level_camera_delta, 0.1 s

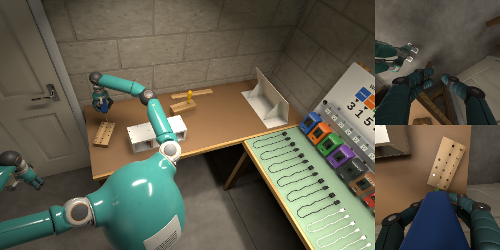R -393 1042 947, 1 100 1, -94 1 -35, 35, tips 0 -26 145, 12 26 146, -12 27 146. L -593 1056 438, -1 100 0, -96 -1 29, 14, tips 0 16 146, 12 -15 147, -12 -15 147. Base. Camera 1234, 9 77 64, 99 -12 0

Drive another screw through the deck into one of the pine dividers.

R500509496500500500485t500535483i500472489m500470488 L500500500500500500501i500500500m500501500
